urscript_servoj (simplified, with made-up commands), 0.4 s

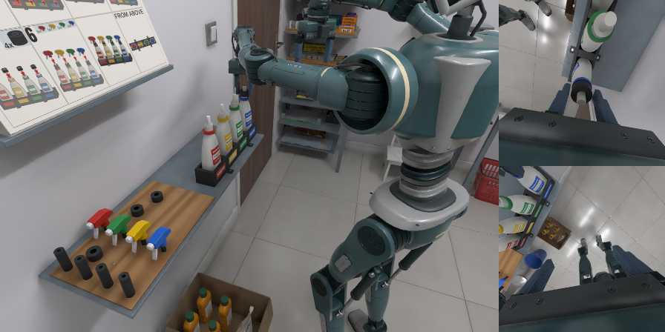R joints 114 2 -87 78 -67 98 -101, 411 69 355, 0 0 -100, 0 -100 0, 110. L joints 88 17 -77 41 79 -96 156, 635 205 201, 0 1 -100, 73 69 1, 43. Torso joints 479. Base. Camera -356 733 611, 72 -40 -56, -48 -87 1
right: servoj([1.9867, 0.0295, -1.5247, 1.3620, -1.1740, 1.7065, -1.7703])
right: rq_move(0)
left: servoj([1.5304, 0.2997, -1.3480, 0.7149, 1.3791, -1.6786, 2.7302])
left: rq_move(156)
set_torso([0.479])
set_base([0.000, 0.000, 0.0000])

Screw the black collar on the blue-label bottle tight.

left: servoj([1.5301, 0.2992, -1.3476, 0.7141, 1.3784, -1.6788, 2.7332])
left: rq_move(195)
